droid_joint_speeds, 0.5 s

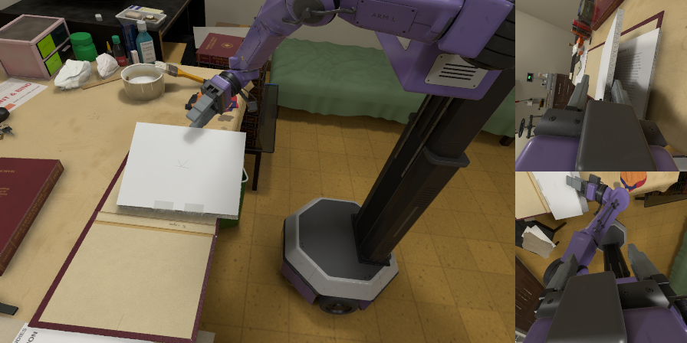R joints 116 6 102 77 60 139 -155, 421 55 494, 0 0 -100, 0 -100 0, 94. L joints 95 -15 30 68 41 108 -144, 585 141 128, 49 79 -37, 2 -43 -90, 44. Torso joints 798. Camera 415 745 595, 0 -70 -72, -99 -8 9

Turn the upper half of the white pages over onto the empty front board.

[0.00, 0.00, 0.00, 0.01, 0.00, 0.00, 0.00, 0.00, 0.63, 0.71, 0.06, 1.26, -0.51, -0.27, 0.71, 0.54, 0.000]
